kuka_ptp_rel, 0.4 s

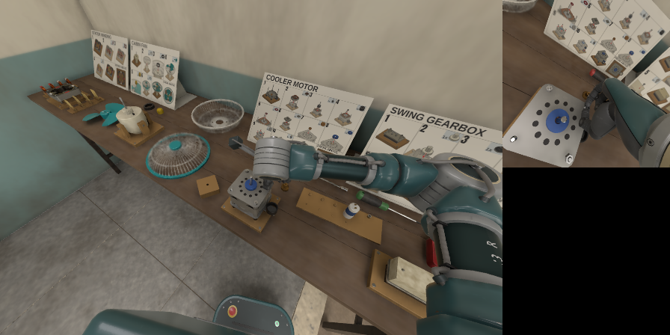R joints 82 26 -87 122 53 -103 116, 450 21 114, -7 13 -99, 92 -37 -11, 0, tips 18 36 106, 19 56 107, 6 45 63, -10 43 56, -22 42 51. Torso joints 645. Base. Camera 130 13 563, 63 13 -76, 20 -98 0

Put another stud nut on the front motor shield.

PTP_REL {A1 -0.27, A2 13.81, A3 -1.56, A4 4.35, A5 -2.61, A6 31.14, A7 -39.64}
GRIP(3.3)
SET_thumb({thumb_x -0.9, thumb_y -8.0, thumb_z 2.8})
SET_index({index_x -1.0, index_y 8.7, index_z 2.9})
